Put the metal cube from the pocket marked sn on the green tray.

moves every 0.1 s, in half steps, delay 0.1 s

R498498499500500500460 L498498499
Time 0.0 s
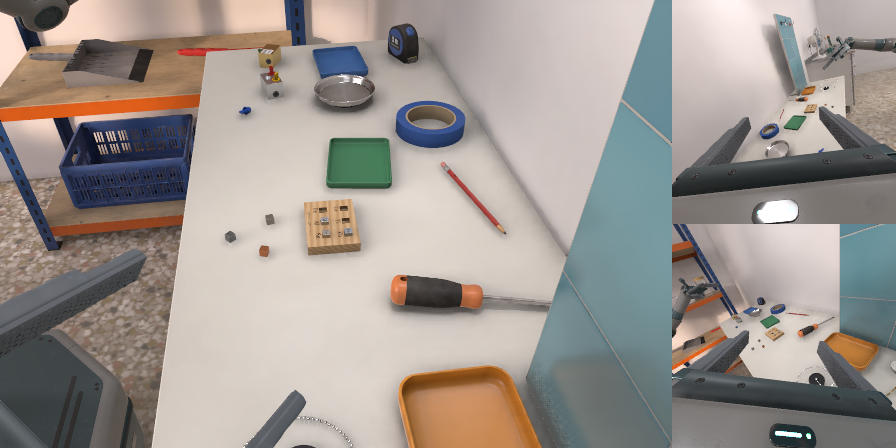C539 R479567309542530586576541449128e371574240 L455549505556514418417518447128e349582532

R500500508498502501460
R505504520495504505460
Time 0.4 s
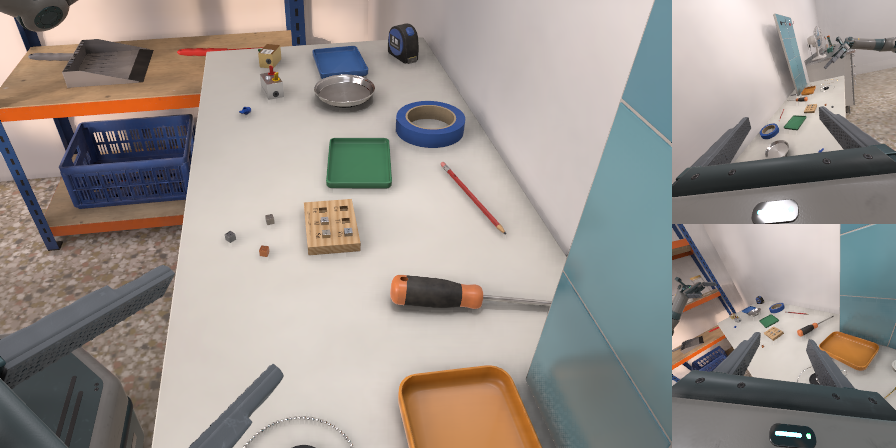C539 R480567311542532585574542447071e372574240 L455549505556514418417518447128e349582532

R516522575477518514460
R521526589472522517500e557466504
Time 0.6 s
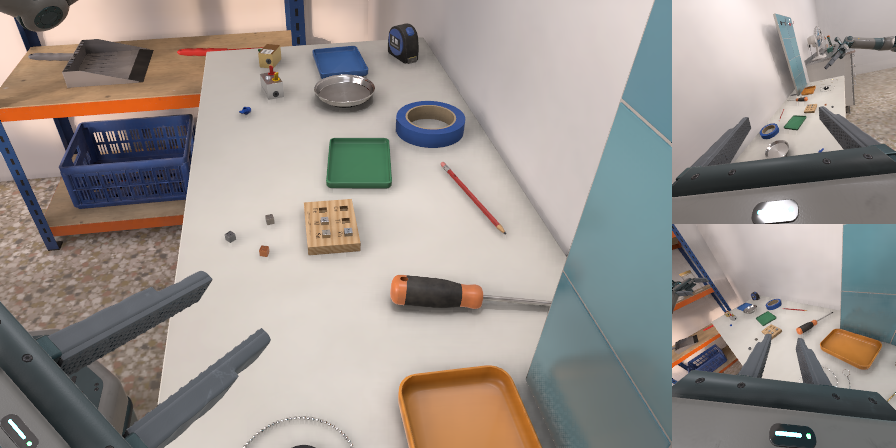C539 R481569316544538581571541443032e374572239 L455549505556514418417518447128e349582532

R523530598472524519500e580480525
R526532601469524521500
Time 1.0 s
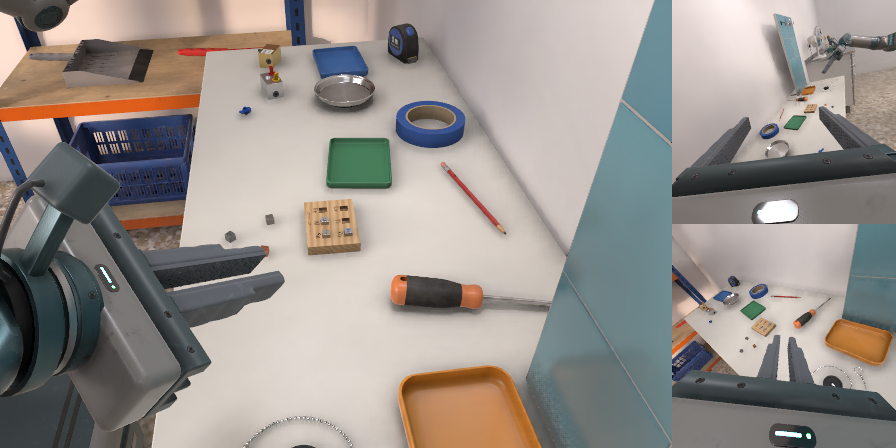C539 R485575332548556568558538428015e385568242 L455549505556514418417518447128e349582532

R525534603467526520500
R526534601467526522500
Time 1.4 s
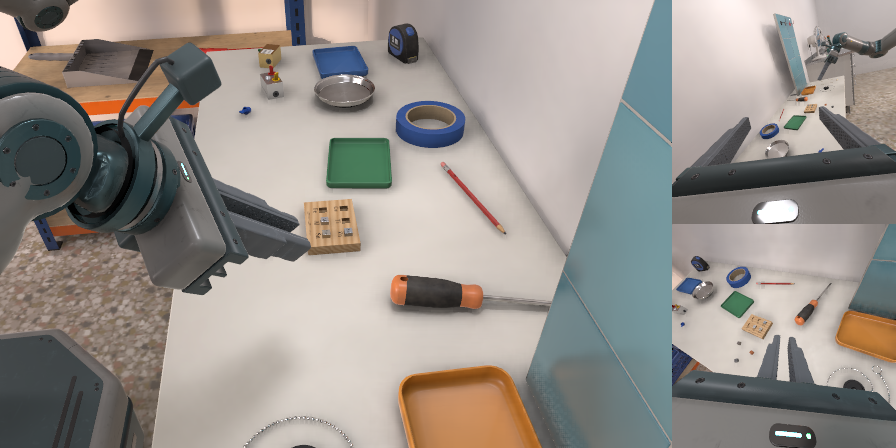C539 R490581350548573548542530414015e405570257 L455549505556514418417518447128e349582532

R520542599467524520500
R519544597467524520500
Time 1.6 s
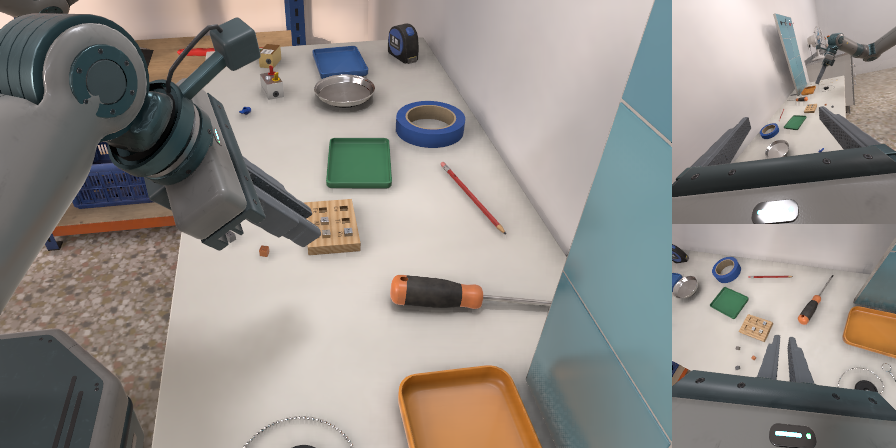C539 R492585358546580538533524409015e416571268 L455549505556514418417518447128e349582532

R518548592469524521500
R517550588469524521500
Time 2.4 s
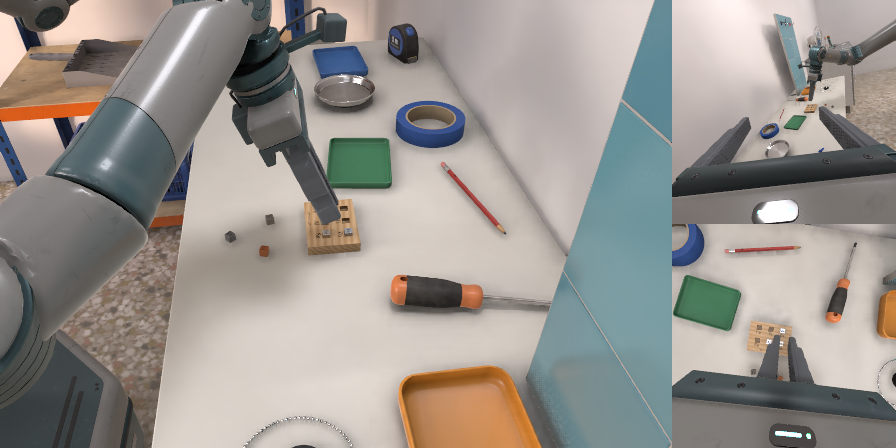C539 R497601383533594504510500401015e439563306 L455549505556514418417518447128e349582532

hold
hold
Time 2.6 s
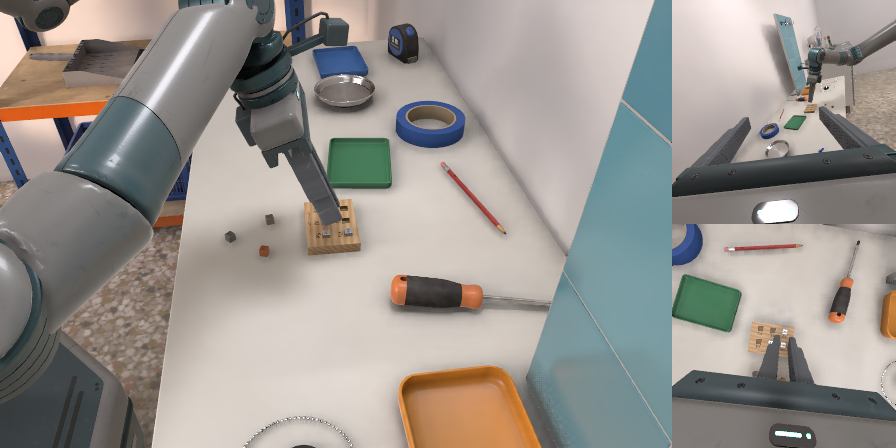C539 R497602384533594503510500400015e439563308 L455549505556514418417518447128e349582532

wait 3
R499496498
R497496495
hold
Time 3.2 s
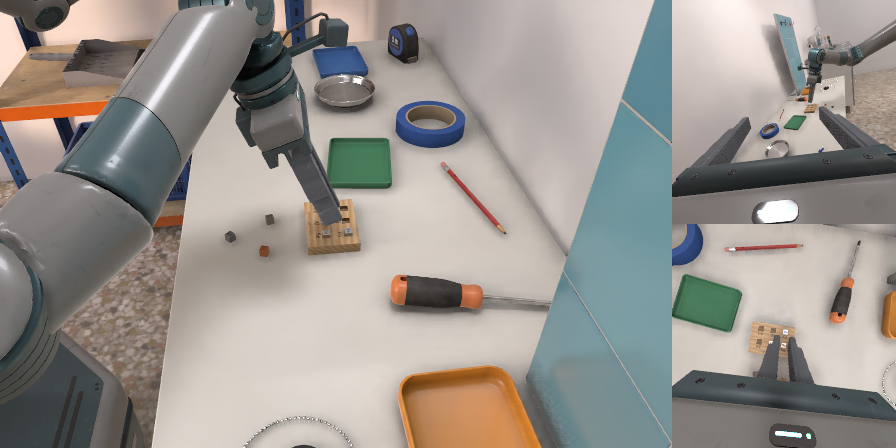C539 R497602384534594503510500400015e439563308 L455549505556514418417518447128e349582532

hold
hold
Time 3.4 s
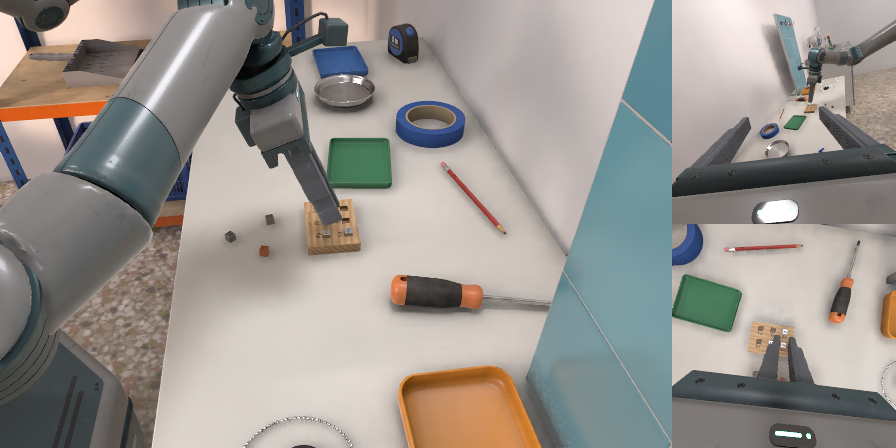C539 R497602384534594503510500400015e439563308 L455549505556514418417518447128e349582532

R498500499
R501512498
R501526498
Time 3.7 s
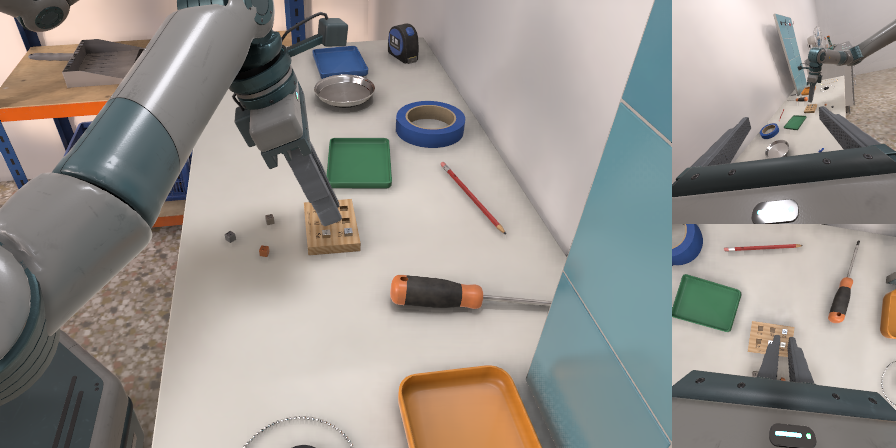C539 R497602383534594503510500400015e439563308 L455549505556514418417518447128e349582532

R499532498
R499530498
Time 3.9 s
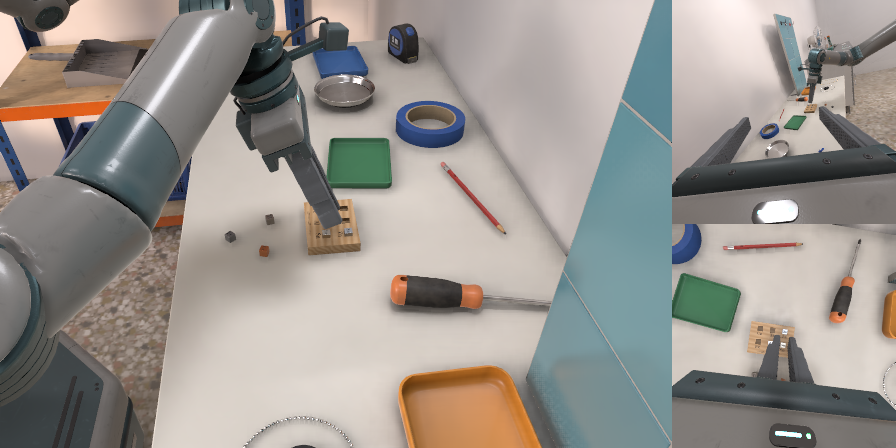C539 R497603383534594503510500400015e438564308 L455549505556514418417518447128e349582532

R499522498
R499514498
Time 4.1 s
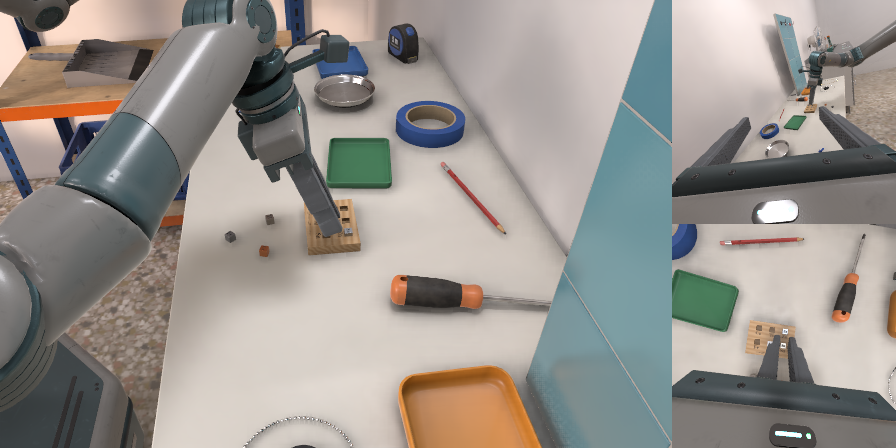C539 R497606383533594503510500400015e438565308 L455549505556514418417518447128e349582532

hold
R498502499
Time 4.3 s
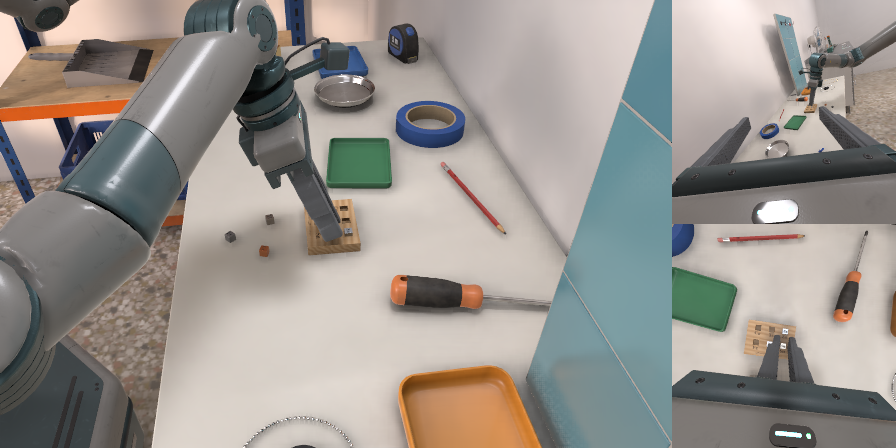C539 R497609383534594503510500400015e437566307 L455549505556514418417518447128e349582532

hold
R498498499500500500496
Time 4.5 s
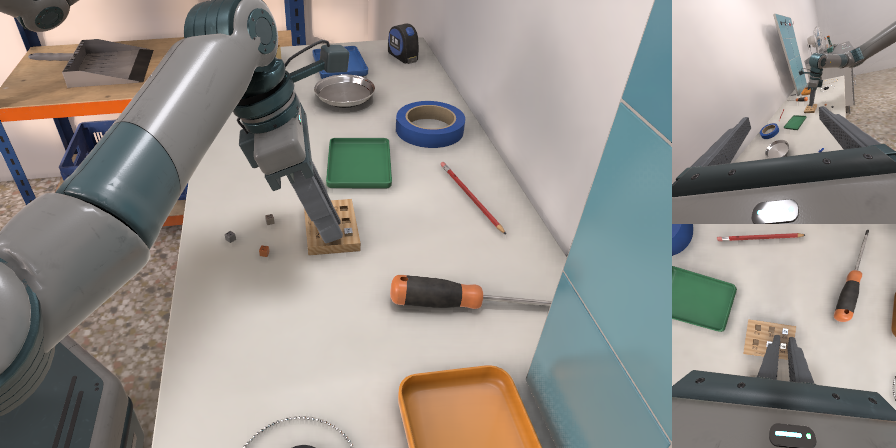C539 R497609383534594503510500400015e437566307 L455549505556514418417518447128e349582532

hold
R499498498500500500497
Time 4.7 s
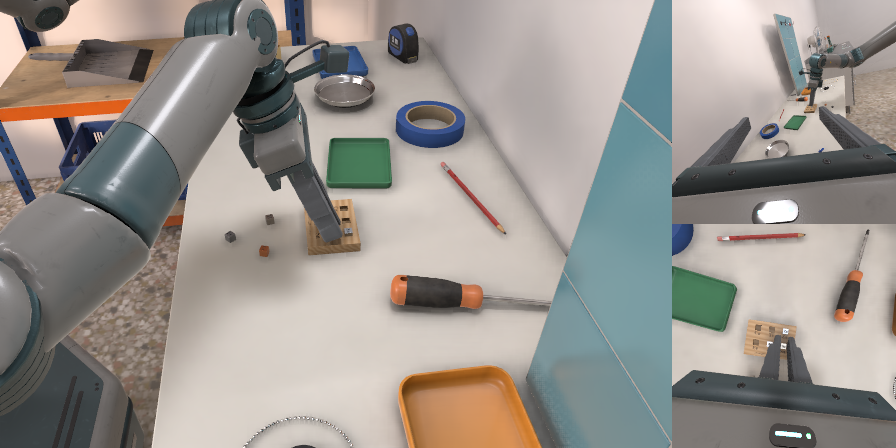C539 R497609383534594503510500400011e437566308 L455549505556514418417518447128e349582532

hold
hold
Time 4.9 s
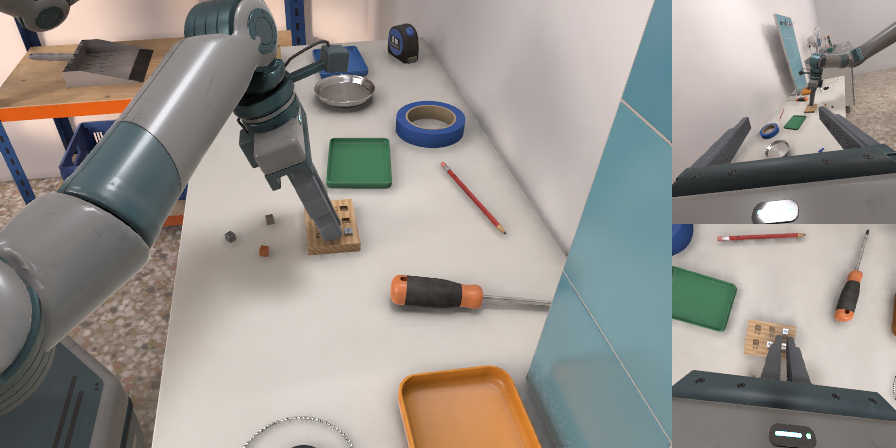C539 R497609383534594503510500400009e437566308 L455549505556514418417518447128e349582532

hold
R499494498500500500497
R499488498500500500505
R498476499
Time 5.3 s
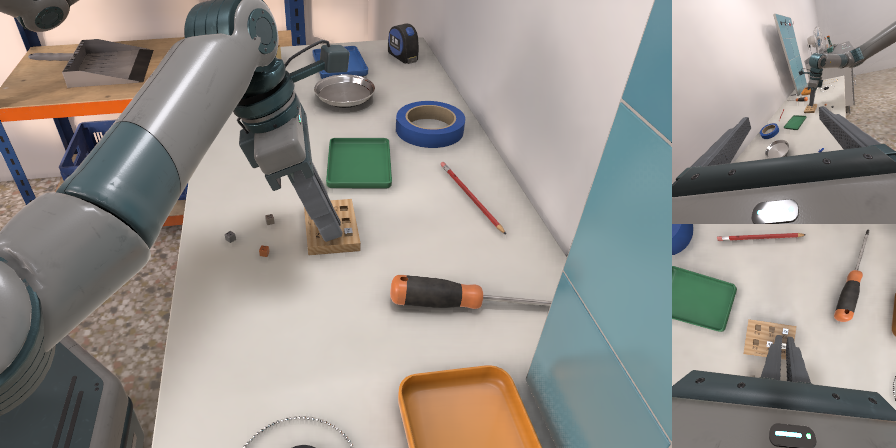C539 R497609383533594503510500400009e437566308 L455549505556514418417518447128e349582532

R498464499
R498454499
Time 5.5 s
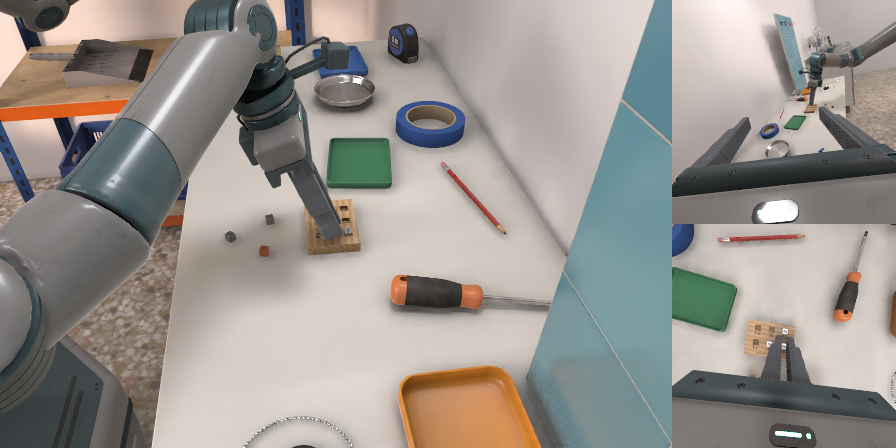C539 R497608383533594503510500400009e438565308 L455549505556514418417518447128e349582532

R499450498
R499458498
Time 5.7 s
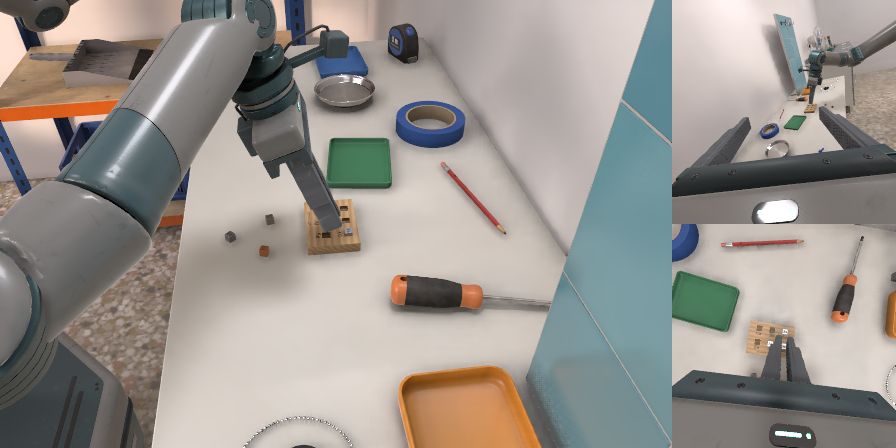C539 R497604383534594503510500400009e438564308 L455549505556514418417518447128e349582532

R499474498
hold
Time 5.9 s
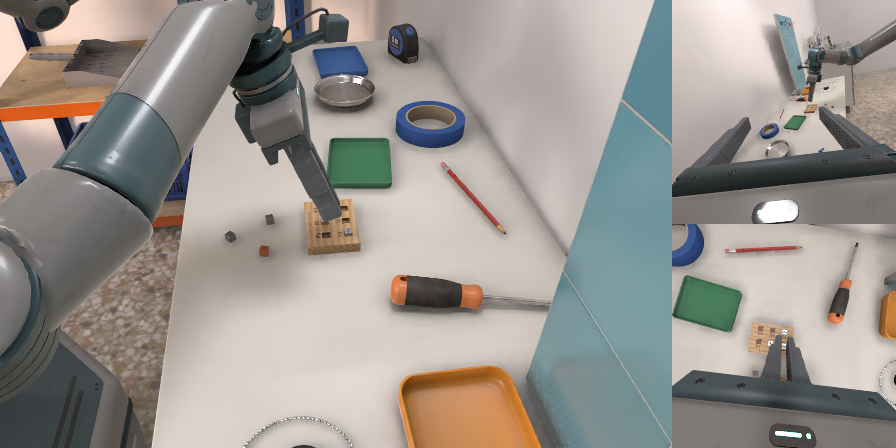C539 R497600383534594503510500401009e439562308 L455549505556514418417518447128e349582532

hold
hold
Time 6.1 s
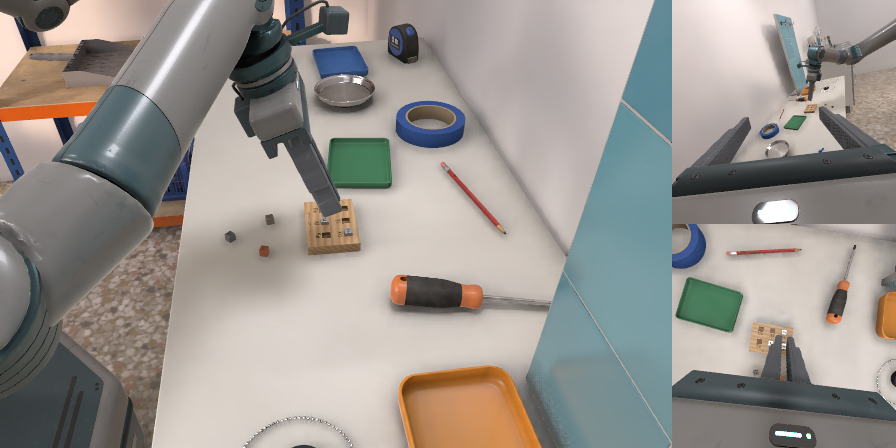C539 R497599383533594503510500400009e440561308 L455549505556514418417518447128e349582532

R505492520
R510488544500498500500
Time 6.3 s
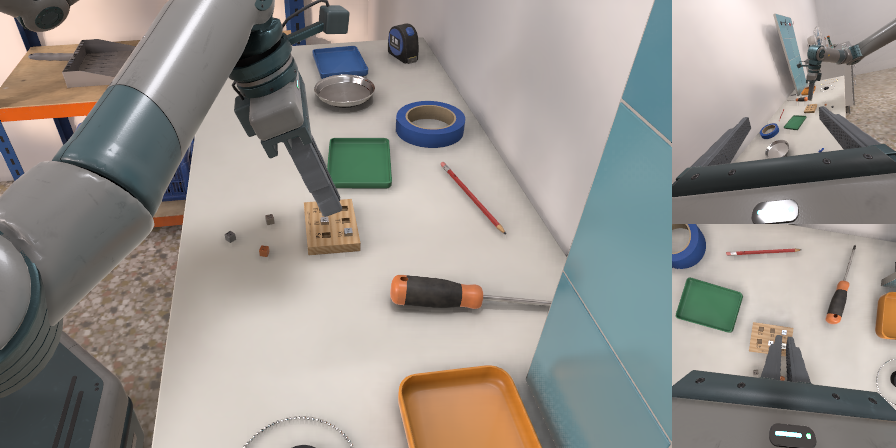C539 R497599383533594503510500400009e440561308 L455549505556514418417518447128e349582532

R519486580501496498500
R525488605501492498500
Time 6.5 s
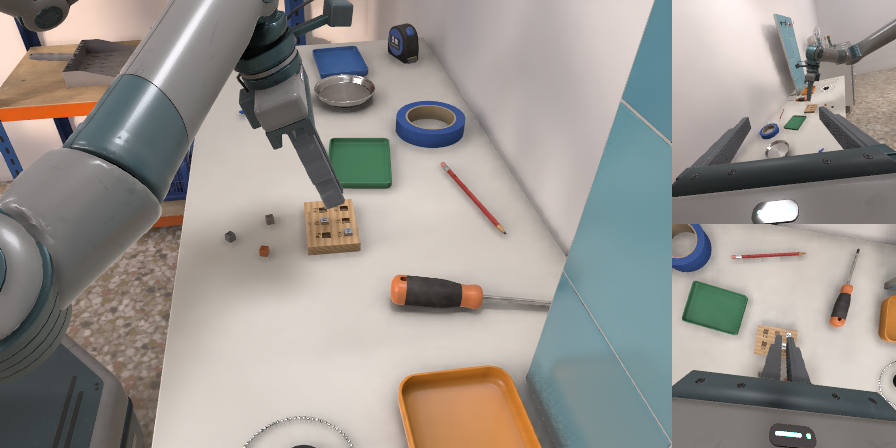C539 R499598388533594503510500401009e441560311 L455549505556514418417518447128e349582532

R531492621501492496500
R533500628501490496500
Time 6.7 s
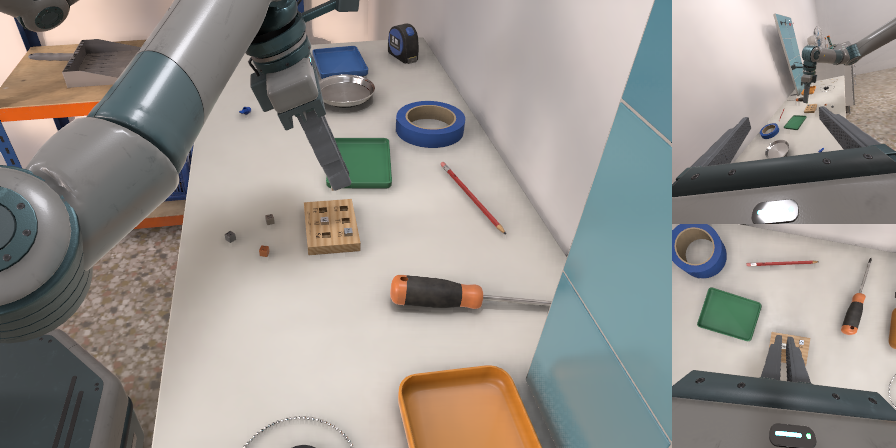C539 R501597397533594504513499401009e442558319 L455549505556514418417518447128e349582532

R532512629501492496500
R531522625503492497500
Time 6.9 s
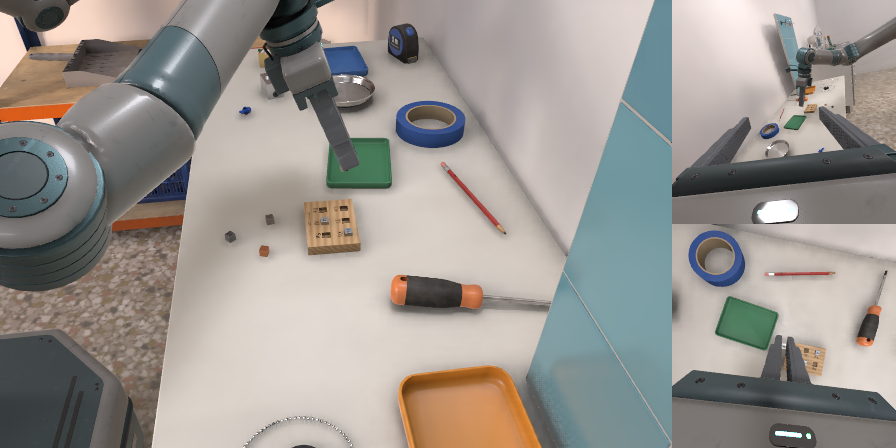C539 R504598408534594505515499401009e444556329 L455549505556514418417518447128e349582532

R526536607501492496500
R522546583
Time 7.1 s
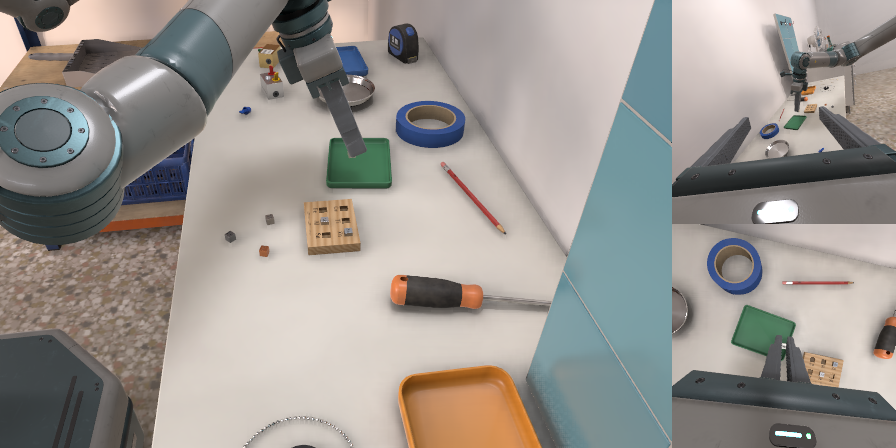C539 R507600419534594505517499401009e444554339 L455549505556514418417518447128e349582532

R512550553
R506546529
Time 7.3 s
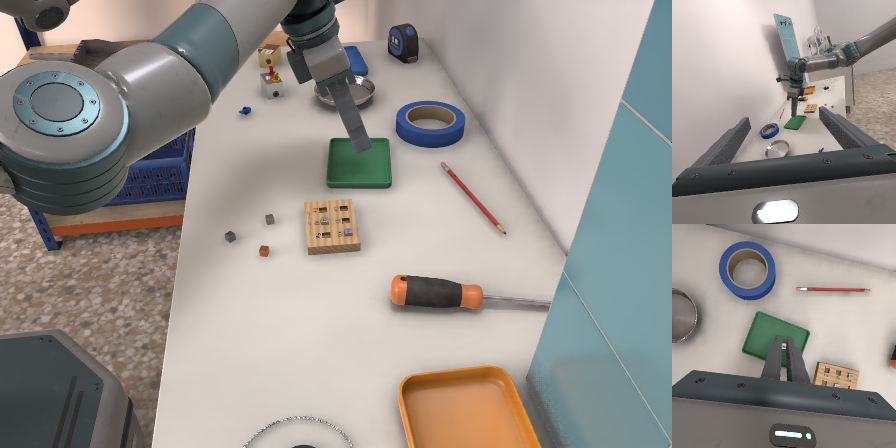C539 R509604426534594506519499402009e443553348 L455549505556514418417518447128e349582532

R501534511
R499522502
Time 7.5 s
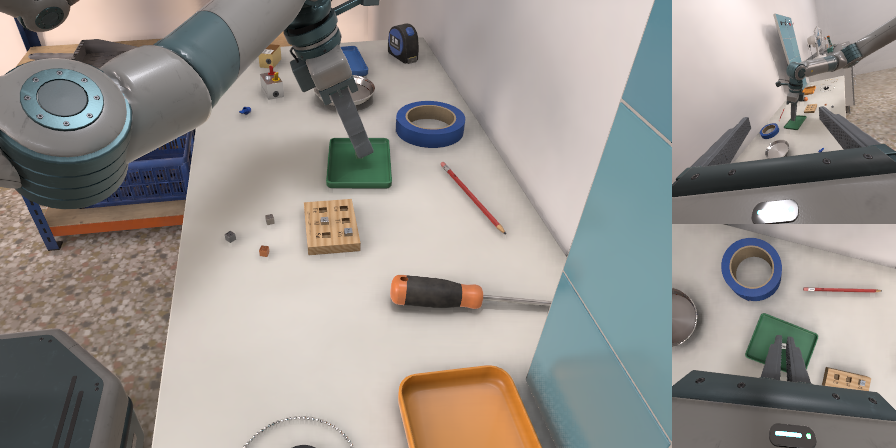C539 R509608428535594506519499402009e442554351 L455549505556514418417518447128e349582532

R498510499
hold
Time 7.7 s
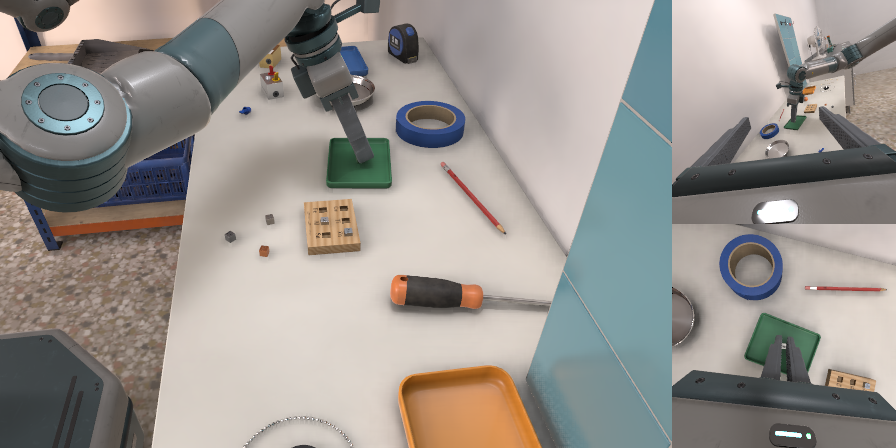C539 R509610428535594506519499402009e441555352 L455549505556514418417518447128e349582532

hold
hold
R499500498502500501523
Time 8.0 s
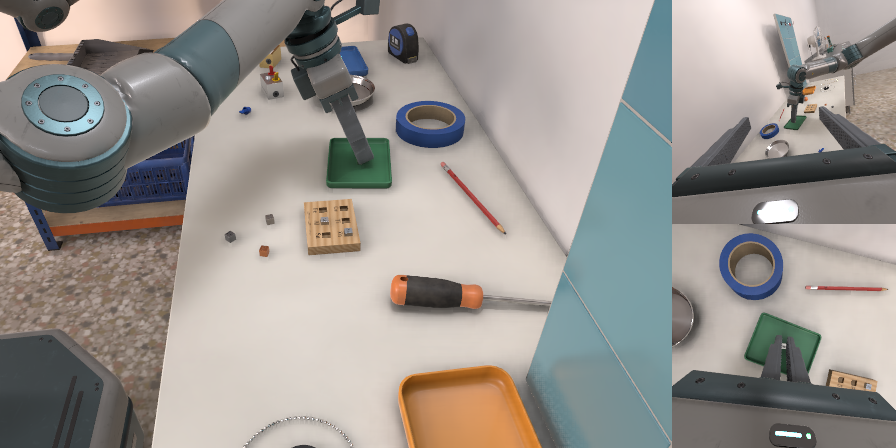C539 R509610428535593506519499402009e441556352 L455549505556514418417518447128e349582532

hold
R499498498
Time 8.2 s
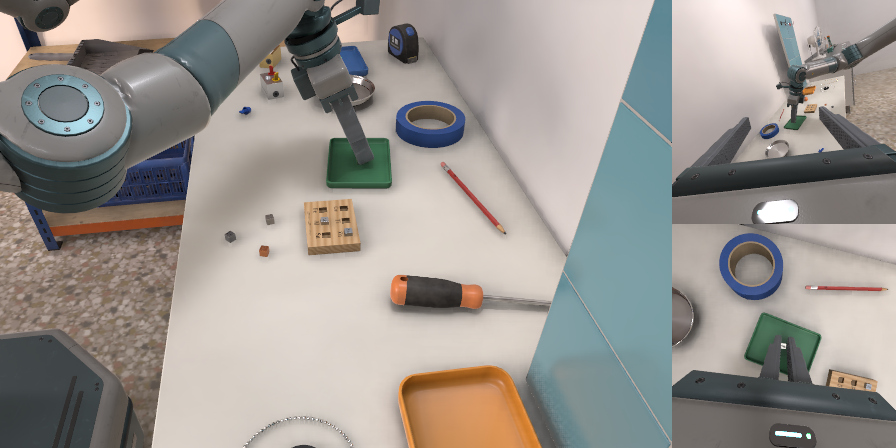C539 R509610428535593506519499402012e441556352 L455549505556514418417518447128e349582532

hold
R497484497
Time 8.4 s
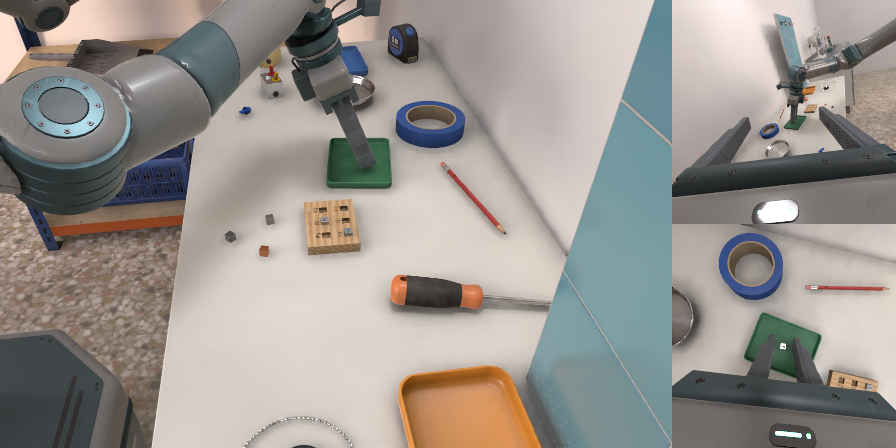C539 R509611428535594507519500402032e441556351 L455549505556514418417518447128e349582532

R495464496
R488438492
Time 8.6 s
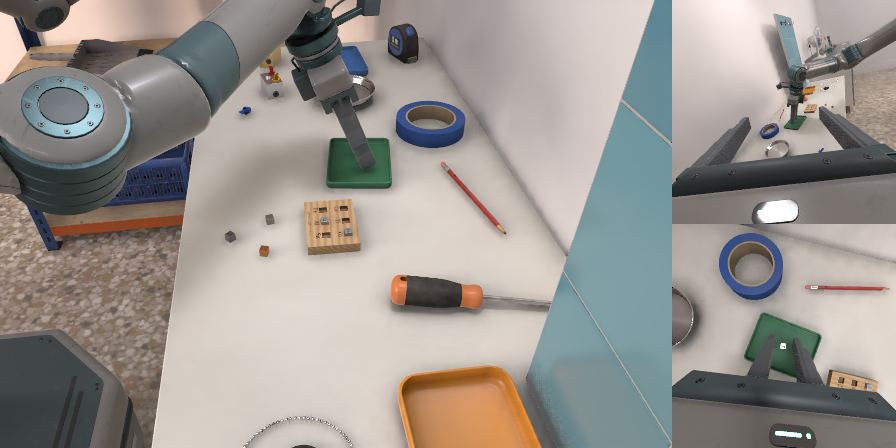C539 R509610428535594507519500402032e441556351 L455549505556514418417518447128e349582532

R479416486501500498500e511478484
R465404476501500496500
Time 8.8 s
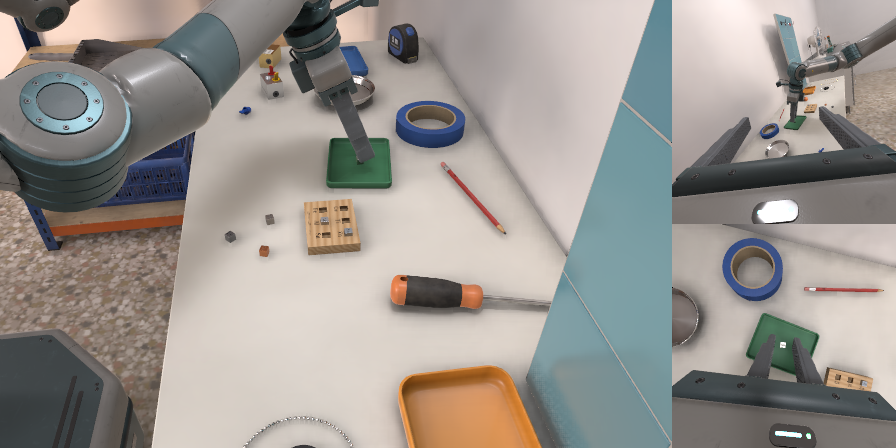C539 R509606428535594507519500402032e442554350 L455549505556514418417518447128e349582532

R451404468499500496500
R446416464499500496500
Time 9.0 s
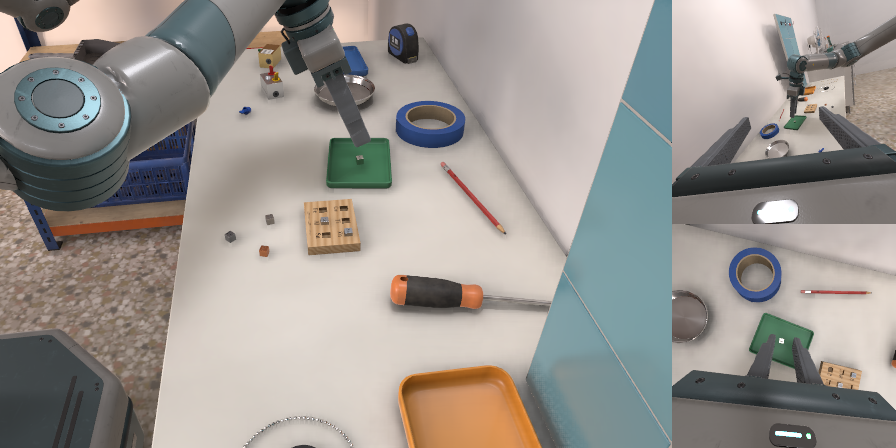C539 R506598427536593507519500402032e443552348 L455549505556514418417518447128e349582532

R448434465
R458456472501500498500e509484467
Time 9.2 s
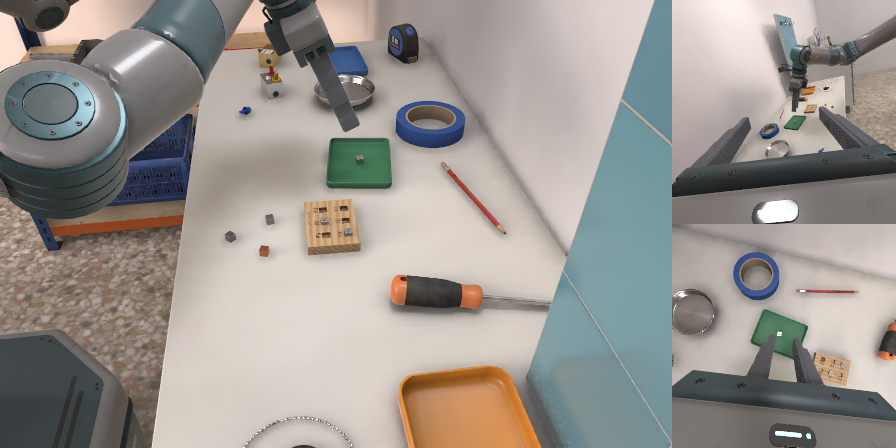C539 R502591424537592507519500402032e444551343 L455549505556514418417518447128e349582532

R474476482
hold
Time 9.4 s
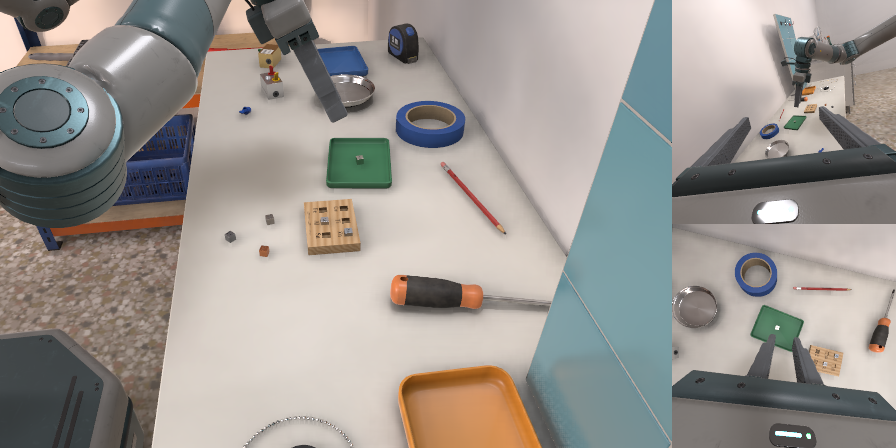C539 R498586421538592508519500402032e445550340 L455549505556514418417518447128e349582532

hold
R496498499
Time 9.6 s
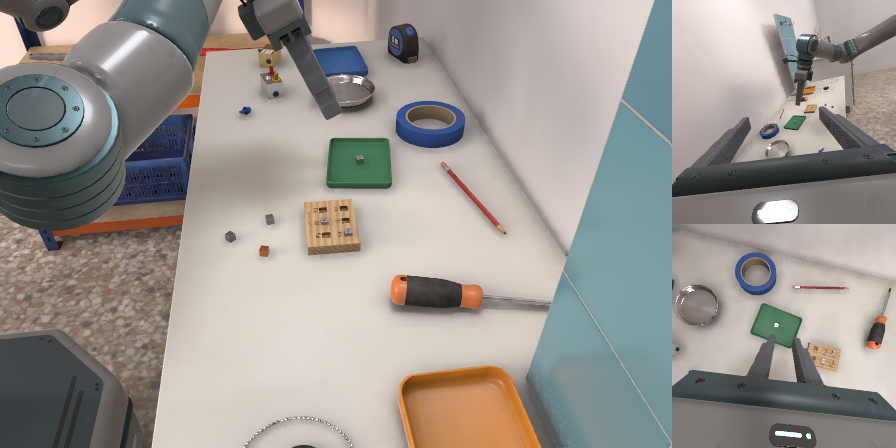C539 R497585420539592508519500402032e445549338 L455549505556514418417518447128e349582532

hold
hold
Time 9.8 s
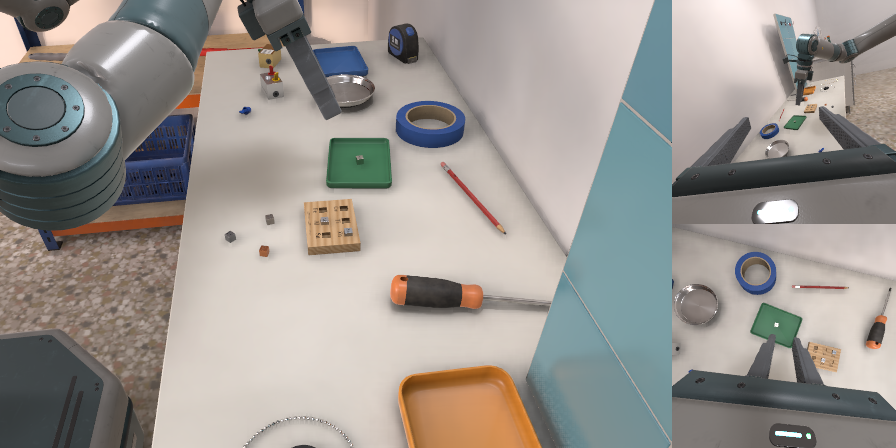C539 R497585420538592508519500402032e445549339 L455549505556514418417518447128e349582532

hold
hold
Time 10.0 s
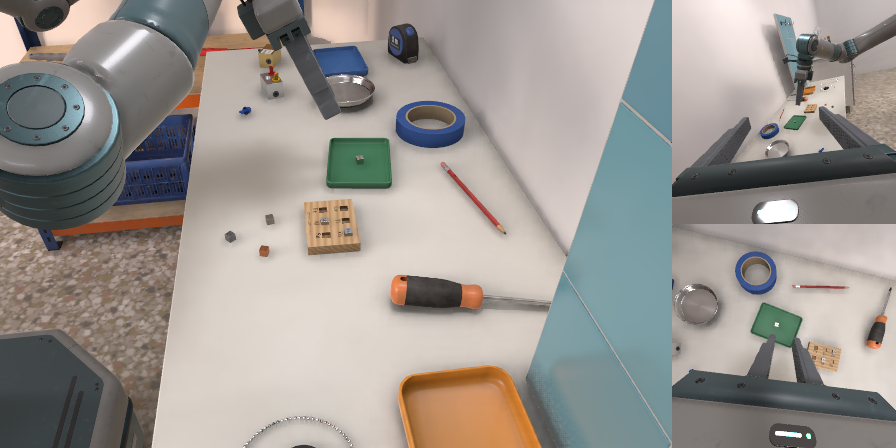C539 R497585420538592507519500402032e445549339 L455549505556514418417518447128e349582532

hold
hold
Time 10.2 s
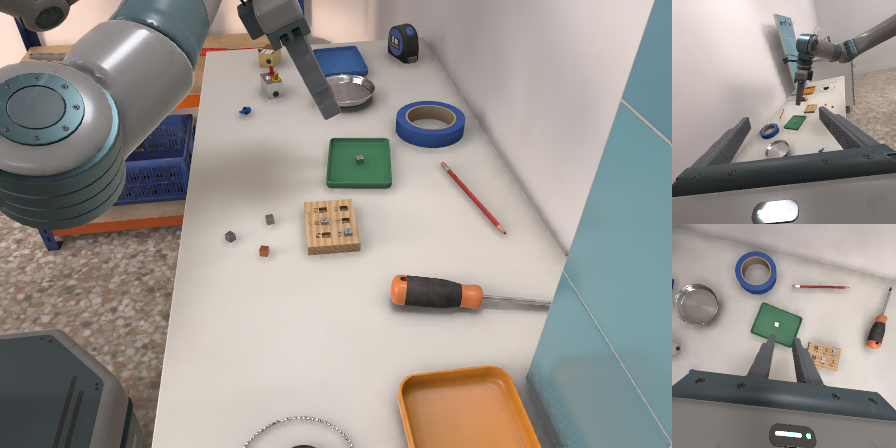C539 R497585420538592507519500402032e445549339 L455549505556514418417518447128e349582532

hold
hold
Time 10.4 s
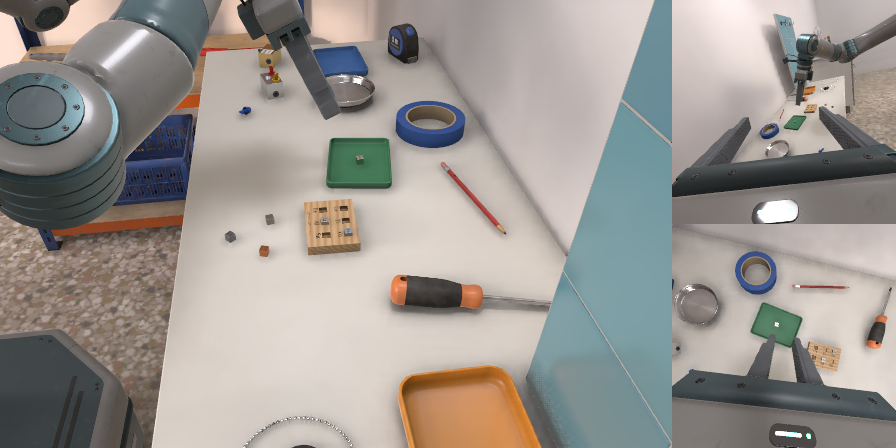C539 R497585420538592507519500402032e445549339 L455549505556514418417518447128e349582532

done
